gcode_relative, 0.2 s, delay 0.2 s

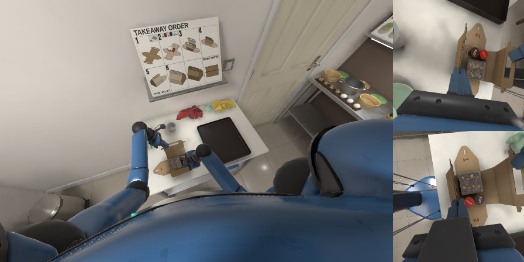R 344 -6 122, 8 44 -90, 98 13 15, 5. L 497 93 122, -15 -44 -88, -97 -12 22, 2. Base. Camera 97 -16 906, 51 -12 -85, -23 -97 0

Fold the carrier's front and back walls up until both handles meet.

T1 G91 G1 X13.4 Y2.3 Z3.0 A-0.2 B2.6 C0.0 S6.9
T2 G91 G1 X-17.0 Y-2.2 Z2.3 A0.1 B-3.4 C0.2 S0.0
